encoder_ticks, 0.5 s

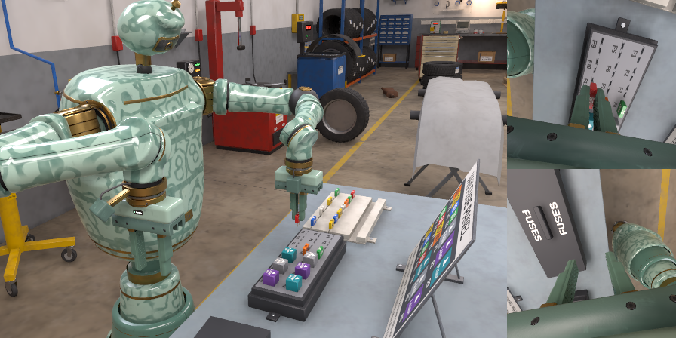R joints 111 83 -97 124 -124 118 -93, 355 -384 222, -1 0 -100, -100 -7 1, 40. L joints 91 28 -94 105 117 -104 21, 435 92 128, 0 1 -100, 100 1 0, 7. Torso joints 359. Base. Camera 819 -911 618, -43 84 -32, 90 45 -3
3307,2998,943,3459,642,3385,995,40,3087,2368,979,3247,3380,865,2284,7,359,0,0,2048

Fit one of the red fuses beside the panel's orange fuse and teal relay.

3306,2999,943,3459,643,3384,995,40,3034,2267,965,3162,3312,903,2289,0,359,0,0,2048
